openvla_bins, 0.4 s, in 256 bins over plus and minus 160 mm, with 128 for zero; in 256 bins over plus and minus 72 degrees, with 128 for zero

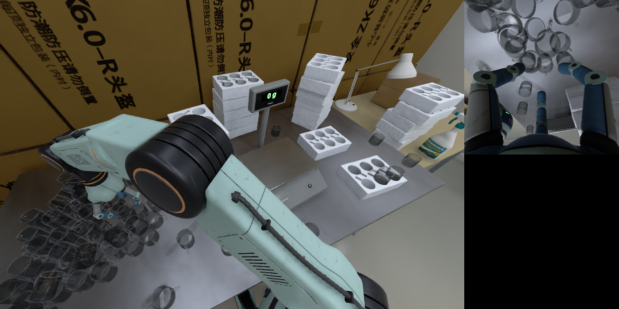R -361 165 570, 2 68 73, 41 -67 62, 62, tips 0 -39 146, 34 19 146, -34 20 146. Base. Head -22 47. Camera 1505, 0 -68 -73

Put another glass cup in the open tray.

100 123 131 127 126 126 112 128 128 128 128 128 128 128 128 128 128 128 128 128 128
